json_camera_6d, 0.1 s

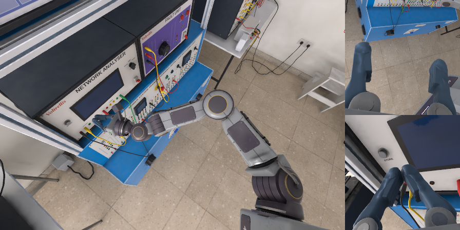R -278 17 572, -96 -25 17, 30 -76 57, 0. L -83 360 138, -23 -35 91, 87 -49 3, 72. Base. Camera 726, 7 -43 -90
{"right": {"position": [-0.278, 0.017, 0.572], "rotation": [0.014, -0.596, -0.803, 0.295, -0.765, 0.573], "gripper": 0.000}, "left": {"position": [-0.083, 0.360, 0.138], "rotation": [-0.434, -0.796, -0.422, 0.870, -0.492, 0.031], "gripper": 0.072}, "base": [0.000, 0.000, 0.000]}

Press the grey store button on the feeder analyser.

{"right": {"position": [-0.320, 0.051, 0.556], "rotation": [-0.074, -0.493, -0.867, 0.247, -0.851, 0.463], "gripper": 0.000}, "left": {"position": [-0.083, 0.361, 0.138], "rotation": [-0.434, -0.795, -0.423, 0.871, -0.491, 0.030], "gripper": 0.072}, "base": [0.000, 0.000, 0.000]}
